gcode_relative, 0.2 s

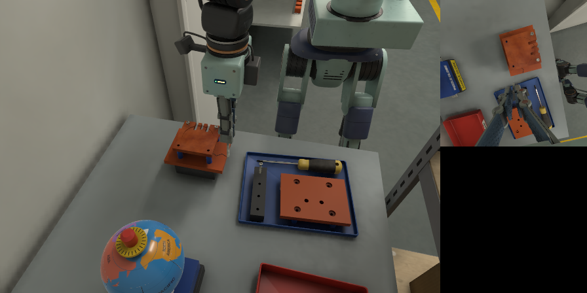R 502 -297 177, 1 -1 -100, -99 10 -1, 8. Base. Camera 902 -241 589, -65 -12 -75, -14 99 -3

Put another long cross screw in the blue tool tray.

G91 G1 X7.4 Y39.9 Z-20.4 A0.0 B0.0 C0.0 S0.0
